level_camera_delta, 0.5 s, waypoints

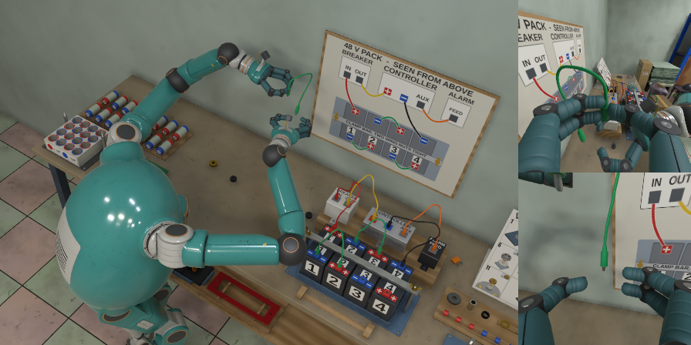R 184 1258 1432, 32 16 93, 95 0 -32, 43, tips 0 -30 130, 12 30 130, -12 29 131. L 158 1136 1431, 86 23 -45, -46 0 -89, 3, tips 0 11 130, 12 -8 130, -12 -11 131. Base. Camera 1603, 4 73 68, 100 -5 0

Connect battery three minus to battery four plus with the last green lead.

R506489513489500511488t500506500i500494500m500494500 L500500500500500500497t500478481i500518488m500522486 B500500500
